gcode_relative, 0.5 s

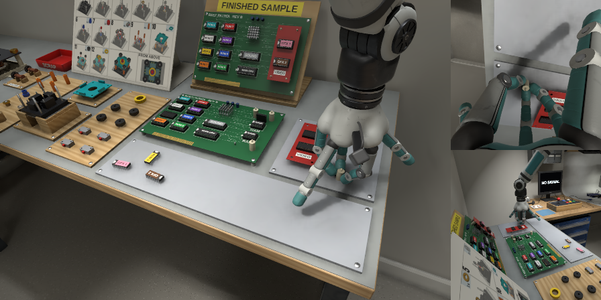R 662 -93 18, -1 0 -100, 36 93 0, 12, tips 0 -14 147, 112 -36 130, 8 11 147, -8 12 147, -113 -36 129. Camera 269 -257 406, 48 60 -64, 74 -67 -7

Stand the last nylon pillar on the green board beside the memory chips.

G91 G1 X0.0 Y0.0 Z0.0 A0.0 B0.0 C0.0 S0.0
M100 (thumb) 0.0 10.8 -6.4
M100 (index) -5.0 2.0 5.0
M100 (middle) -5.6 -7.7 -5.5
M100 (ring) 5.8 -8.2 -5.4
M100 (little) 4.6 1.2 4.7
